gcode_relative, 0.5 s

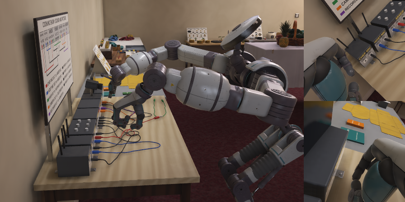R 898 -490 46, 26 -7 -96, -12 -99 5, 0, tips 24 46 133, 28 67 135, 8 55 87. L 784 557 231, 0 0 -100, -93 37 0, 6, tips 24 -39 133, 26 -77 135, 9 -55 92. Base. Camera 792 1691 702, -8 -95 -30, -100 9 0

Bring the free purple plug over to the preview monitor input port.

T1 G91 G1 X-71.1 Y77.2 Z16.9 A0.9 B-0.5 C-14.2 S14.3
T1 M100 (thumb) 0.0 -7.3 0.0
T1 M100 (index) -0.7 9.3 -0.1
T1 M100 (middle) 0.0 -0.2 3.5
T2 G91 G1 X0.0 Y0.0 Z0.0 A0.0 B0.0 C0.0 S6.4
